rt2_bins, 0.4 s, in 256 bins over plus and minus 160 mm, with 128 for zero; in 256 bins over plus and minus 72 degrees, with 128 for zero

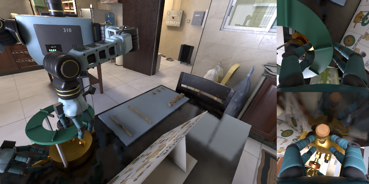R 494 -132 818, -5 78 -63, -88 -33 -34, 38, tips 18 -27 131, 19 27 131, -19 27 131, -19 -27 131. L 531 28 965, 0 -1 -100, 81 59 0, 53, tips 19 35 131, 19 -35 131, -19 -35 131, -19 35 131. Base. Camera 892 78 1302, -78 37 -51, 40 92 5

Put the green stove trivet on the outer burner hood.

0 129 112 148 128 128 128 169 128 128 128 128 128 128 128 128 128 128 128 128 126 134 162 128 128 128 133 128 128 128 128 128 128 128 128 128 128 128 128 128 128 128
